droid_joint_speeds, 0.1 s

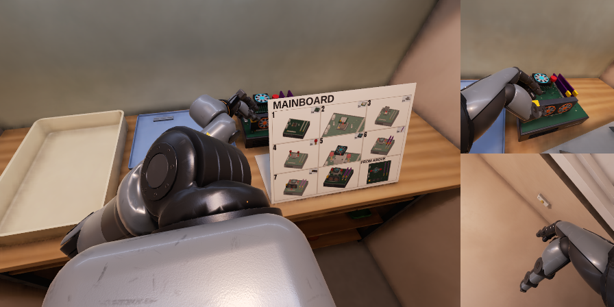R joints -3 30 35 138 -134 53 -93, 513 -296 403, 79 61 -4, 61 -79 8, 96, tips 17 -13 122, 29 106 123, 6 107 125, -18 107 121. L joints -49 9 43 137 27 -44 79, 253 610 133, 77 0 -63, -2 -100 -2, 26, tips 17 -26 124, 25 -68 125, 6 -68 125, -13 -41 60. Torso joints 645. Head 79 49. Camera 65 76 577, 13 64 -75, 98 -19 0

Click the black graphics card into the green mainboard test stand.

[0.00, 0.00, 0.00, 0.00, 0.00, 0.00, 0.00, 0.00, 0.000, 0.000, 0.000, 0.000, 0.000, 0.000, 0.000, 0.000, 0.000, 0.000, 0.000, 0.000, -0.53, 0.07, 0.48, 0.21, 0.77, 0.07, -0.10, 0.65, 0.000, 0.060, 0.000, 0.003, -0.056, 0.000, 0.000, -0.038, -0.001, 0.000, 0.000, 0.000, 0.000, 0.00, 0.00]
